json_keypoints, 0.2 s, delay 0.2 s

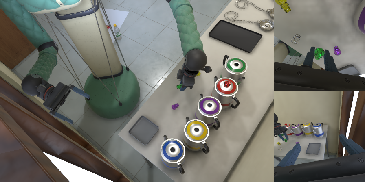R 668 117 281, 49 82 -30, 86 -51 5, 110. L 528 560 83, -4 -22 -97, 98 -19 0, 26. Camera 1045 438 981, -51 -10 -86, 9 98 -16
{"right": {"points": [608.4, 18.9, 317.0, 611.7, 149.6, 277.8, 723.7, 83.9, 283.7]}, "left": {"points": [532.4, 587.3, 199.9, 550.5, 556.0, 83.2, 505.0, 564.6, 83.0]}}

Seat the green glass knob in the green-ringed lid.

{"right": {"points": [608.2, 18.8, 317.1, 611.5, 149.5, 278.0, 723.6, 83.8, 284.0]}, "left": {"points": [510.9, 595.8, 267.0, 529.8, 604.8, 148.4, 509.9, 609.6, 147.3]}}
